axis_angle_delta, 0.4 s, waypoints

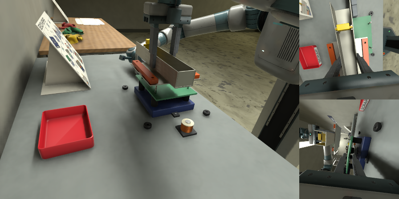R 581 -147 877, -24 97 0, 0 0 -100, 25. L 593 48 993, 0 0 -100, -97 -23 0, 56. Base. Camera 736 568 1175, -18 -84 -51, -98 17 7

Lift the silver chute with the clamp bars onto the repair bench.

right position: -1.0 4.1 -0.1; rotation: -0.82 0.43 -0.39 0.1
left position: 4.4 12.1 -3.4; rotation: 0.74 0.44 0.51 0.5; gripper: 4.0
base: 0.0 0.0 0.0
